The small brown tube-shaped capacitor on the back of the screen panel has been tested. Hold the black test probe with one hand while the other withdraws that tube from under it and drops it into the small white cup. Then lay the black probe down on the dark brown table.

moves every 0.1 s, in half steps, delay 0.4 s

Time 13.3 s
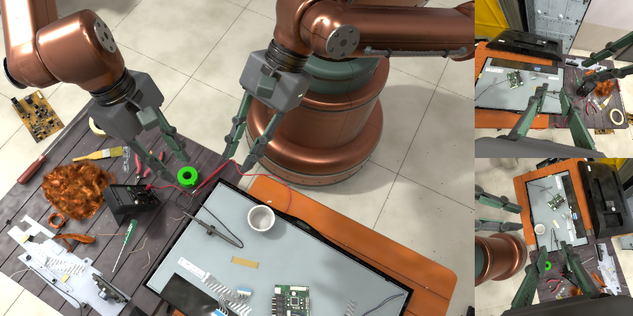C563 R470665329532593481448500414034e420592423 L500663332463582456424500565030e611622373

R502562501502500501500e505570498 L500562500e502550479
R502558501e504568500 L500558500e502552479
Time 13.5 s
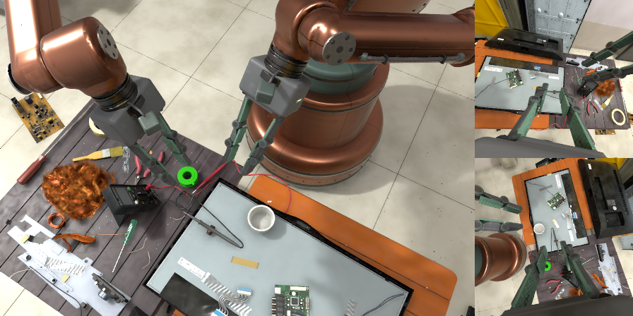C563 R470667329532593481448500414034e420594423 L500666332463582456424500565030e611623372

R500554500e504566500 L502556501e500554478
R500556500e506566502 L502556501e500556478
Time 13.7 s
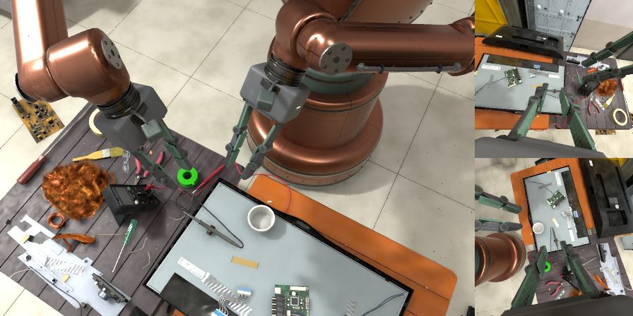C563 R469673329532593481448500414034e420600423 L500671332462582457424499565030e611627370

R500558500e506566502 L502558501e500556478
R502556501e506564502 L499554502e500556478
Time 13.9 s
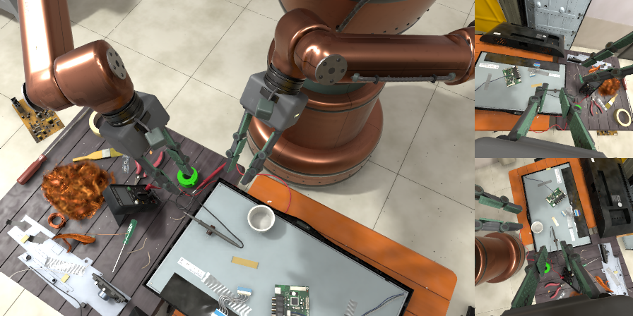C563 R470678329532593481448500414034e421606423 L500676332462582457424499565030e612631368

R502556501e506564502 L500556500e500556478
R502554501e506564502 L500554500e499556478
